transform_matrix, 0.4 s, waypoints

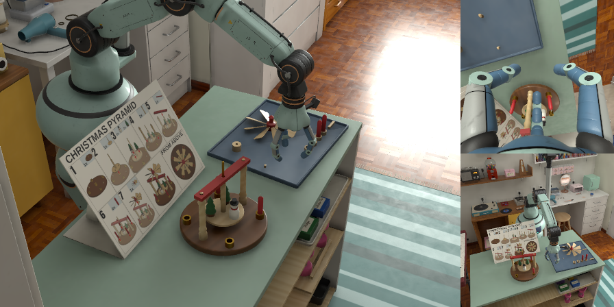R 630 -32 138, 0 -1 -100, 63 -77 1, 62, tips 0 -39 146, 33 20 147, -34 19 147. Base. Camera 1097 -1313 1114, -36 72 -59, 89 45 0
matrix: 0.774 0.634 -0.002 0.630 0.634 -0.774 -0.010 -0.032 -0.008 0.006 -1.000 0.138; gripper: 0.062; thumb: 0.000 -0.039 0.146; index: 0.033 0.020 0.147; middle: -0.034 0.019 0.147
base: 0.000 0.000 0.000

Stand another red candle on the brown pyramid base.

matrix: 0.644 0.765 -0.002 0.630 0.765 -0.644 -0.003 0.118 -0.004 0.000 -1.000 0.131; index: 0.034 0.020 0.147
